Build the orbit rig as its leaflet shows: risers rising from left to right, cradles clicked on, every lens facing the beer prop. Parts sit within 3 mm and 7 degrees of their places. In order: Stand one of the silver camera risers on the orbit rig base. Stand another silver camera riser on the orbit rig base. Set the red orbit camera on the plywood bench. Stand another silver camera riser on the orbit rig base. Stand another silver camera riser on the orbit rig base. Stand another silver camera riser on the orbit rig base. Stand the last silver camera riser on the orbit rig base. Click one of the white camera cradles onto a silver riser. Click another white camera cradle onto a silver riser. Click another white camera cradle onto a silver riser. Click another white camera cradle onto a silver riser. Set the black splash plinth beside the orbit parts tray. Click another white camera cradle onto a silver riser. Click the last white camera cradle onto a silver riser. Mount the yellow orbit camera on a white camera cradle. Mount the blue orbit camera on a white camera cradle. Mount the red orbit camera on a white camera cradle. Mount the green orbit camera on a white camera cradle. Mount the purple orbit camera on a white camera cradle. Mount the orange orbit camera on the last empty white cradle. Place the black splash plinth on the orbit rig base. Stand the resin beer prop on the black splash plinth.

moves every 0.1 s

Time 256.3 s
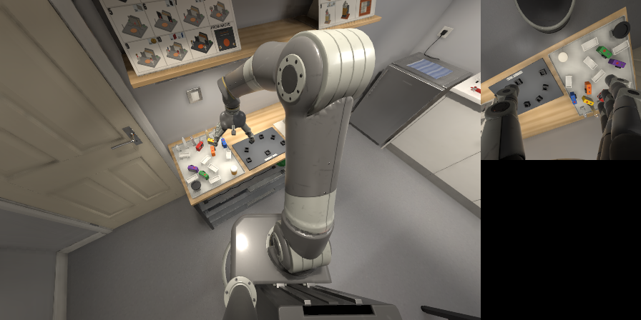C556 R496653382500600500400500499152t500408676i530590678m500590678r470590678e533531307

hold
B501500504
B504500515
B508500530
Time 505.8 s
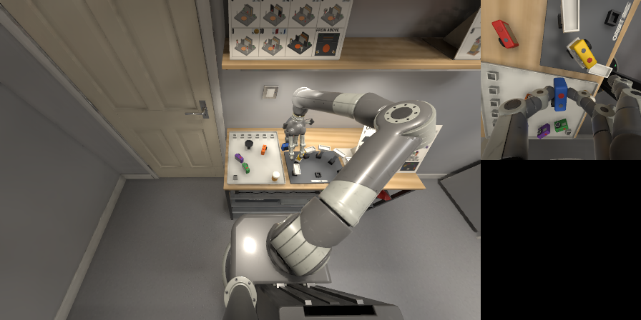C556 R576681395499599486511486402019t500477676i530595676m500519678r470606672e606572322

R509495479499543502500e503479478
R509495478500542501500e510485474
R509494478500542501500e514489471
R509494478500542502500e515490468
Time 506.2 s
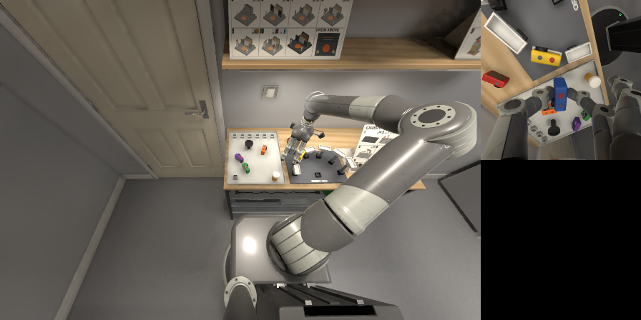C556 R579679386489599491448486416019t500477676i530595676m500519678r470606672e610564310

R508494477500541501500e514490466
R508494476501541501500e507484466
R508495475501541501500e503482465
R508497473501540501500e496479467
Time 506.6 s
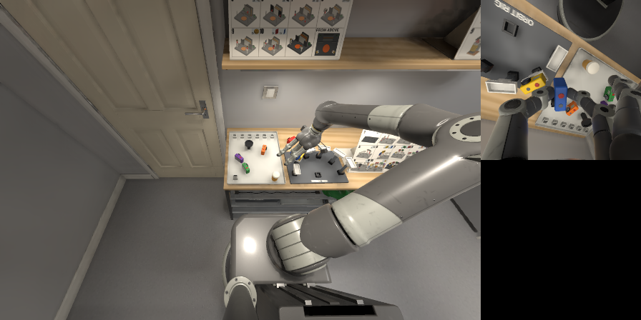C556 R583677375485599502408486463019t500477676i530595676m500519678r470606672e613557295

R509503473501536501500e489477474
R509510474500530500500e488480482
R507520479500521500500m500484494
R505527486500512500500
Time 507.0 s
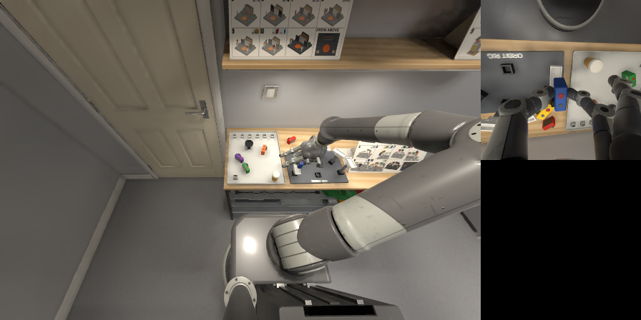C556 R587683365487599509401487503019t500477676i530595676m500519678r470606672e609549287

R503524492500506500500
R501517497
R500508499
hold
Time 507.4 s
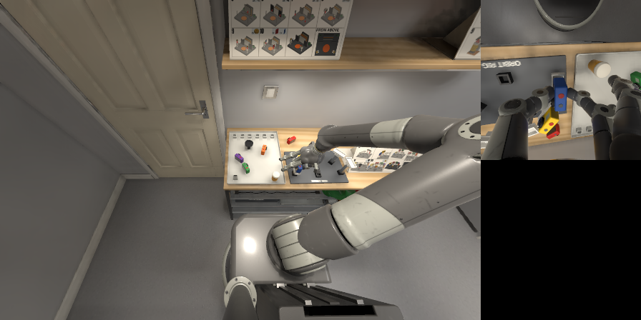C556 R587690364487599509401486507019t500477676i530595676m500519678r470606672e610551289

hold
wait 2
R500501500
R500502500
R500503501
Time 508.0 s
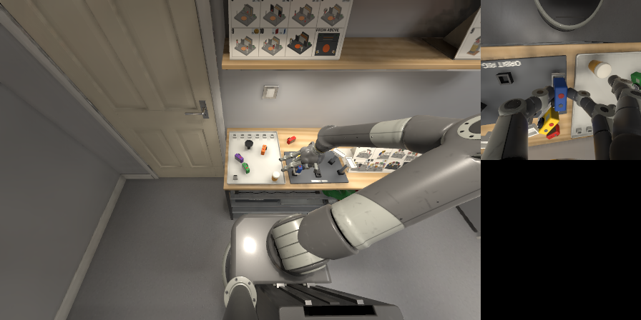C556 R587690364487599509401487507019t500477676i530595676m500519678r470606672e610552290

R500503501
R499504500
R500504499
R500503499
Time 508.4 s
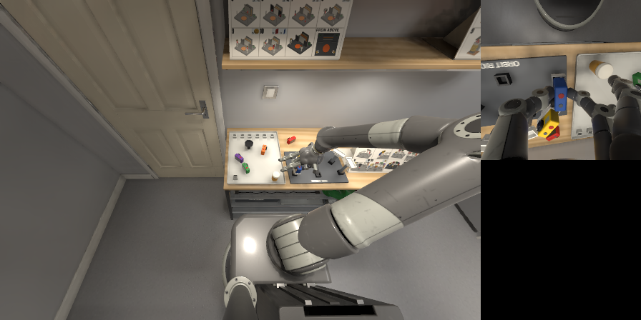C556 R587692364487599509401486507019t500477676i530595676m500519678r470606672e610553291

hold
hold
R500499500
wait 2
R500502500
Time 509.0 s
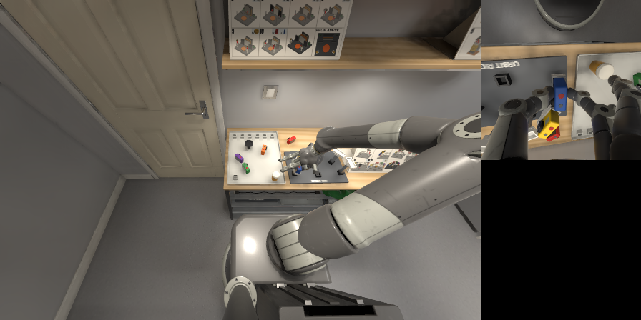C556 R587693364487599509401487507019t500477676i530595676m500519678r470606672e610553291

R500504500
R500503500
R500502500t500508497m500488496
Rt500503499m500496499r500501500
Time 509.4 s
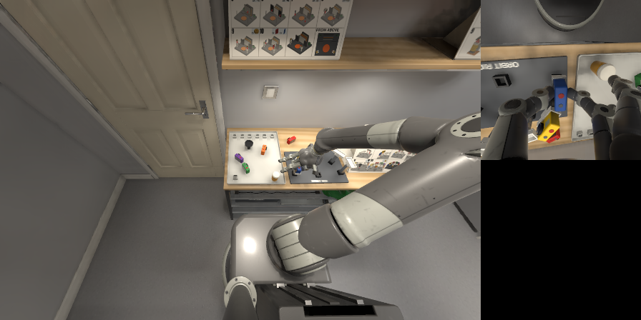C556 R587694364487599509401487506019t500477676i530595676m500519678r470606672e611553292

Rt500499500m500501500
Rt500498500m500502500
Rt500497500m500503500r500500501
Rt500495500m500504500r500498502
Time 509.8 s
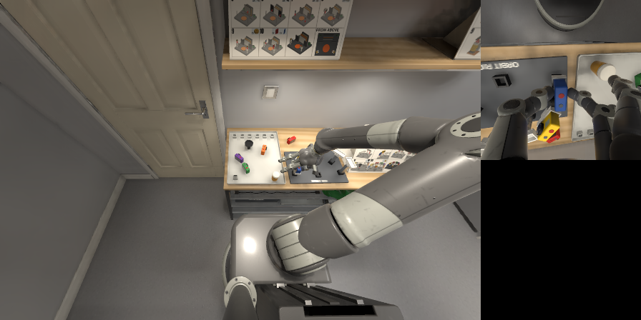C556 R587694364487599509401487507023t500475676i530595676m500522678r470606671e611553292

Rt500493500i500514493m500507500r500509494
Rt500495500i500517491
Ri500521488r500516488
Ri500518488
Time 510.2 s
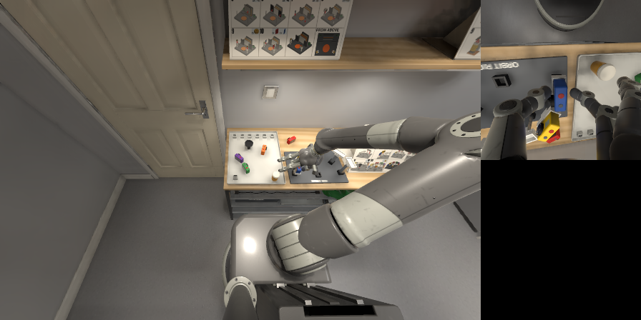C556 R587694364487599509401487507035t500469676i530610668m500528678r470615665e611553292

Ri500513490r500509492
Ri500508493r500505495
hold
hold
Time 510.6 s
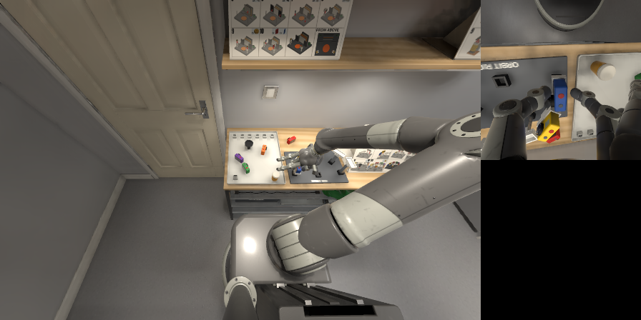C556 R587694364487599509401487507036t500469676i530623658m500529678r470620661e611553292

R500488501r500503497
R501475504500499500500i500501499r500503497
R502468512500494500500r500503497
R502468521499489500500r500503497e504503496
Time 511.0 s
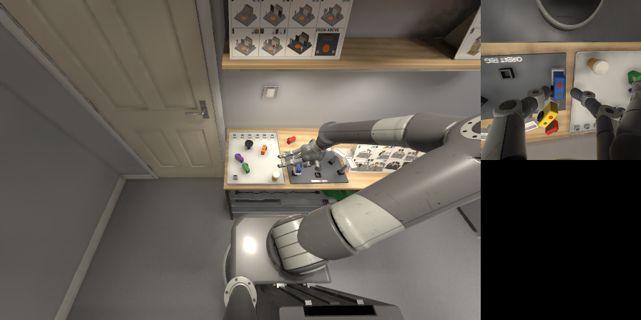C556 R588685367487599509401487503036t500469676i530624657m500529678r470617663e609550289

R504477532498480500500
R505487540497471500500
R505497543496465500500
R505504543496461499500
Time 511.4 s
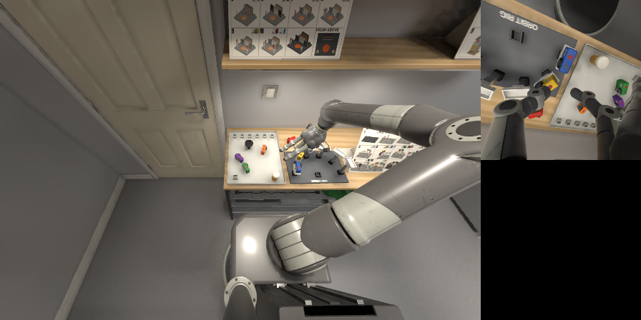C556 R589678382485599499408486463036t500469676i530625657m500529678r470616665e615561298

R504506541496459498500e503541546
R504506539497458497500e497539544
R503506538498458496500e491534541
R503506537499458496500e486531540
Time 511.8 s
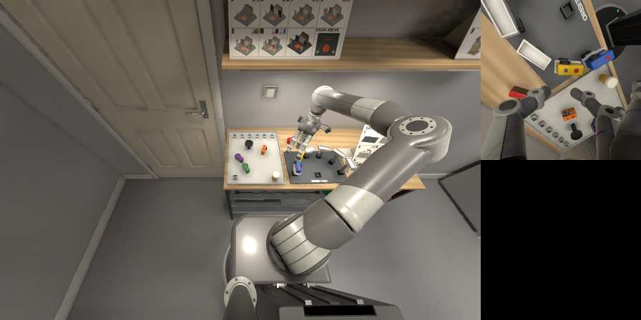C556 R591680399493599486449485416036t500469676i530625657m500529678r470616665e614579317

R503506537499459495500e484529535
R503507538500459495500
R504508540501459495500
R504510541501460495500
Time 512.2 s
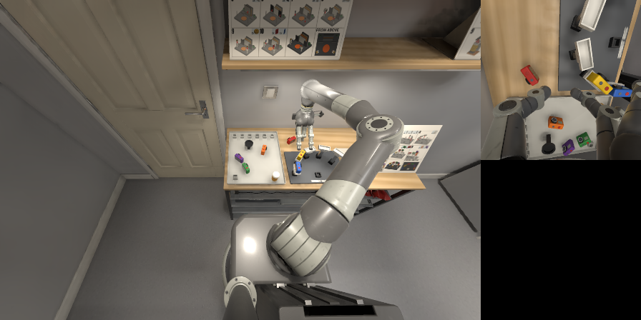C556 R594683416508599485509484402036t500469676i530625657m500529678r470616665e606592332

R504516541501466496500
R503524538502473496500e483535521
R503531528503482497500e489532514
R503533517502490498500
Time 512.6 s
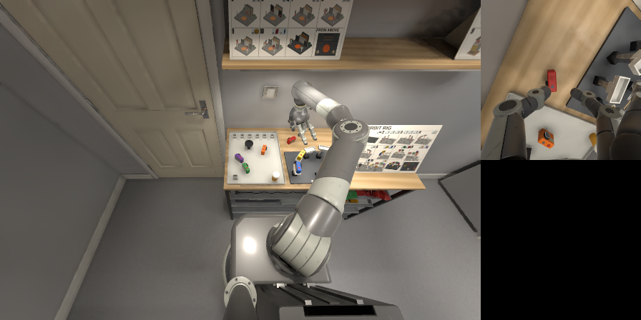C556 R595693432517598491548483414036t500469676i530625657m500529678r470616665e598607342

R502527509502496499500r500506495
R500519505
R500509501502500499500
R500502500r500505496
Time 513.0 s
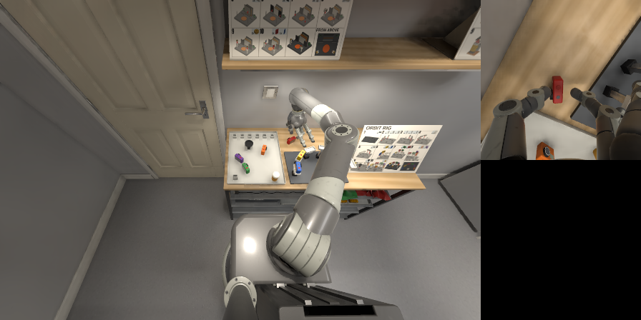C556 R596702434518598492551484415036t500469676i530625657m500529678r470618663e596612344

Rr500505496
Rr500505496
Rr500504496
Rr500503497
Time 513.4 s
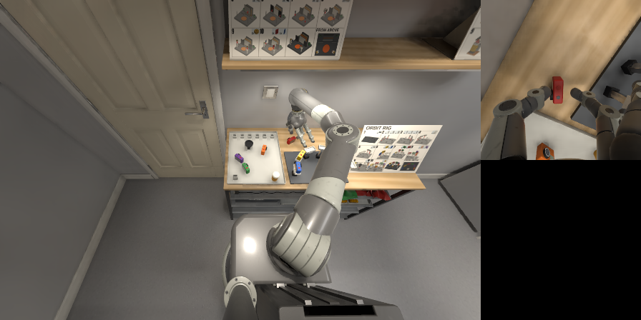C556 R596702434519598493551484415036t500469676i530625657m500529678r470622659e596612344

hold
hold
R500506500
R499513500
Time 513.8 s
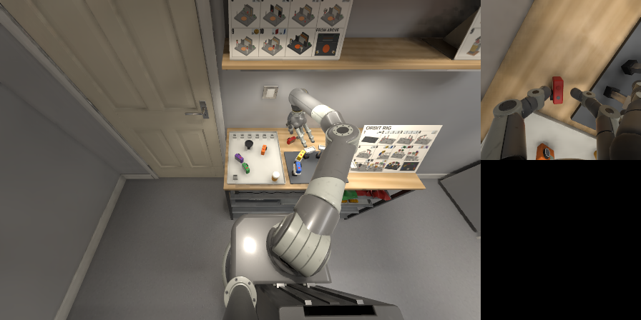C556 R596703434519598493551484415036t500469676i530625657m500529678r470624657e596612344

R499517500
R499516500
R500512500
R500509500
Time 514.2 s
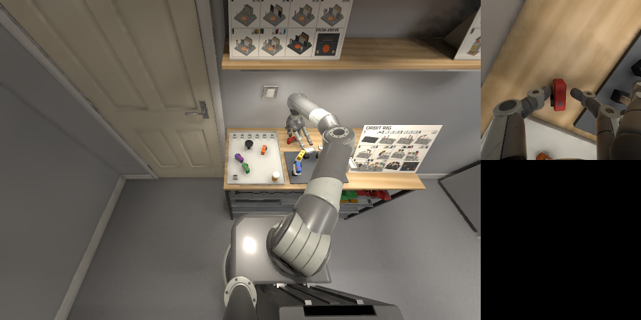C556 R596710434519598493551484415036t500469676i530625657m500529678r470624657e595616345

R499506500
R500503500
hold
hold
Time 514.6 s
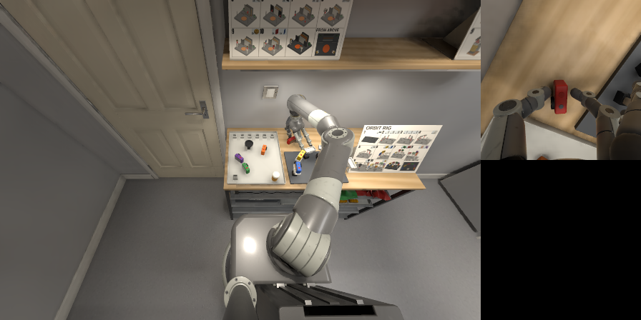C556 R596711434519598493551484415036t500469676i530625657m500529678r470624657e595617345

Rt500504500m500495500
Rt500508500m500493500
Rt500506498i500498502m500491497r500498502
Rt500502500i500500501m500497500r500501500
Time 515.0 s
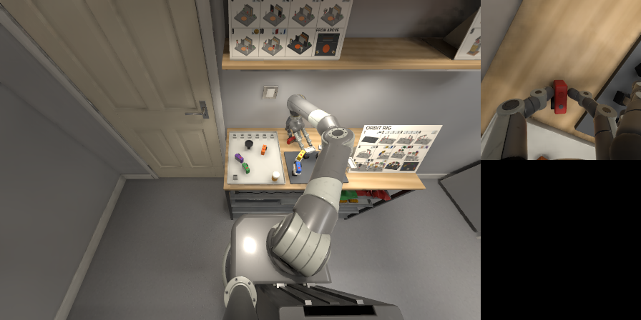C556 R596711434519598493551484415023t500475675i530624657m500521677r470624658e595617345

Rt500505500m500496500
Rt500501500m500499500
Rt500510497i500497503m500485495r500497503
Rt500517493i500494505m500473488r500494505
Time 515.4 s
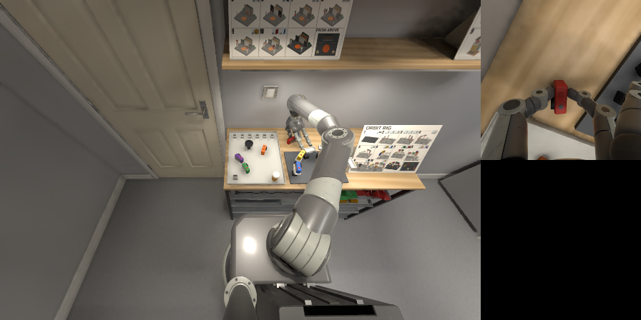C556 R596711434519598493551484415020t500476675i530623659m500519677r470623658e595617345

Rt500520492i500491507m500470486r500490508
R499497500t500521492i500492507
R499493500t500520492i500492506m500473487r500492506
R500489500t500519493i500492505m500474488r500492505
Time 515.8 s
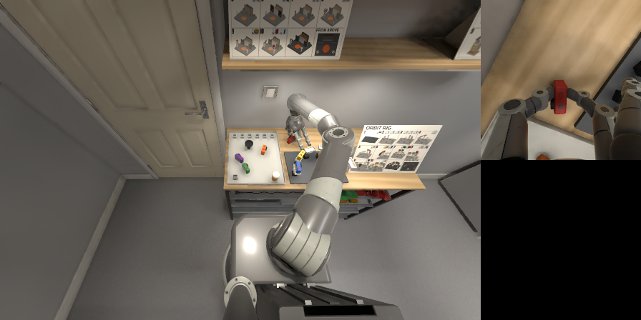C556 R596710434519598493551484415018t500477675i530613667m500518677r470613666e595616345

R500487499t500518493i500492505m500474489r500492505
R500488499i500492505m500475489r500492505
R500491500t500517493i500492505r500492505
Ri500492504m500476490r500492505
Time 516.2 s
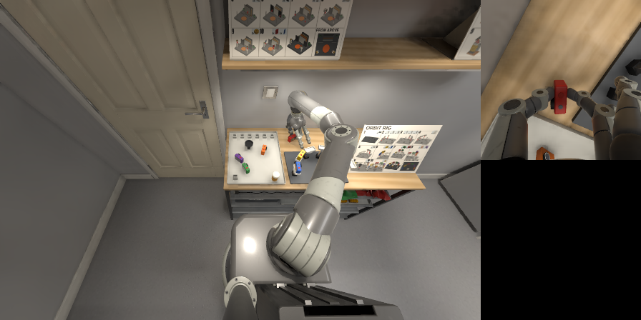C556 R596705434519598493551485415018t500477675i530603673m500518677r470604672e596613344

R500499500
hold
Rt500517494i500496502r500498501
Ri500496502
Rt500516494m500477490
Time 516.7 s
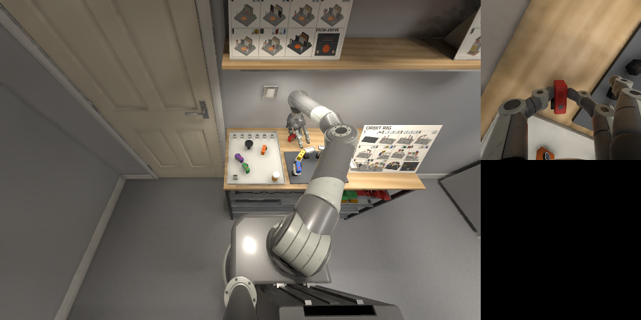C556 R596705434519598493551484415018t500477675i530596676m500519677r470599675e596613344

Rr500499500
hold
R500497500
R501486498500501500500m500478491r500498501
R501474496500505500500
